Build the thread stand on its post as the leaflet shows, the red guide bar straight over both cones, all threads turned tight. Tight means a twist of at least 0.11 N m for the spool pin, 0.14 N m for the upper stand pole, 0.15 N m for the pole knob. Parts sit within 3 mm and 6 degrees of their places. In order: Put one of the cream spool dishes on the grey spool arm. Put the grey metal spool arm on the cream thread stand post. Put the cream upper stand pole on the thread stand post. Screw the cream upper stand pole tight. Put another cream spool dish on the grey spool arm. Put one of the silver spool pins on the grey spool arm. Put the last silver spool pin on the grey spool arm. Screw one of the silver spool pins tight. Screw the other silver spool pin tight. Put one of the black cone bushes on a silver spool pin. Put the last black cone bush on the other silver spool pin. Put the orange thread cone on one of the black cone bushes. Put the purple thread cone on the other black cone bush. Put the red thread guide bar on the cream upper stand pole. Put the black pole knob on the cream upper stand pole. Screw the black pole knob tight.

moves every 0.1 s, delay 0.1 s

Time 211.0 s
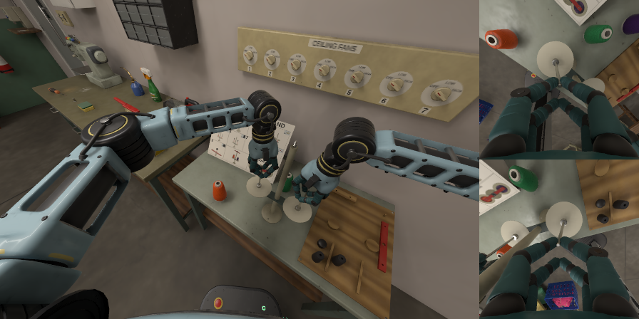C547 R547603312489599507551511415000t518492631i519508631m481506630r481495630e618550267 L519603334510599494600490499000t519508631i519492631m481494630r481505630e443551307

R498499510493571505500e495500507 L489501504507571495500
R501499510493571505500e496499505 L491501506507571495500
R503499510493571505500 L492501507507571495500
R506499509493571504500 L494501509507571495500t499487494i501518492
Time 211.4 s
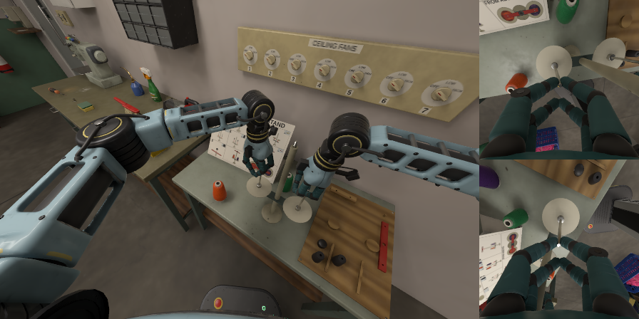C547 R547603316489599507470503405000t518492631i519508631m481506630r481495630e616550270 L515603335510599493565489425000t519509631i519492631m481494630r481505630e440552307

R508499507493571504500 L496500510507571495500
R510500505493571504500 L499500510507571495500
R511500502493571505500i499482491 L501500510507571495500
R512500499493571505500i499482491e504500494 L503500509507571495500
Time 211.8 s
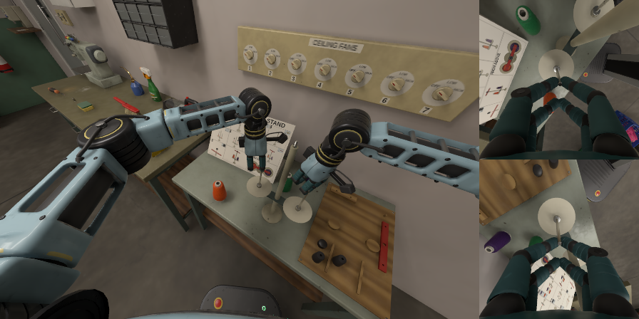C547 R549602319490599507409494459000t518493631i519508631m481506630r481495630e616550269 L514603339510599493486495401000t519509631i519492631m481494630r481505630e440552307

R511500497493567505500i499483491e504498493 L505500507507567495500
R508500495495547503500i498484491 L505499503505547496500
R504499495497525502500i498485492 L503499500503525498500
hold
